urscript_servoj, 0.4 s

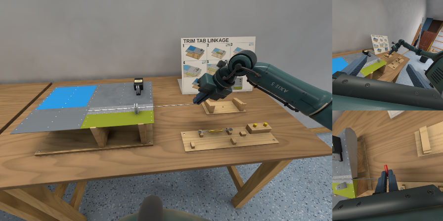R joints 71 48 -61 97 -98 73 44, 553 -171 120, 34 41 -85, 8 -91 -41, 7. L joints 1 38 59 134 -58 85 -18, 297 298 316, 57 -82 -7, -82 -58 1, 110. Torso joints 350. Base. Head -5 40. Camera 114 -7 448, 76 -7 -64, -9 -100 0
servoj([1.2368, 0.8303, -1.0723, 1.6942, -1.7143, 1.2827, 0.7736]) # right
rq_move(239) # right
servoj([0.0262, 0.6698, 1.0262, 2.3419, -1.0191, 1.4761, -0.3068]) # left
rq_move(0) # left
set_torso([0.350])
set_base([0.000, 0.000, 0.0000])
set_head([-0.0863, 0.6970])

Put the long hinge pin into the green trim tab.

servoj([1.2623, 0.6911, -1.1133, 1.7016, -1.8053, 1.2912, 0.9193]) # right
rq_move(255) # right
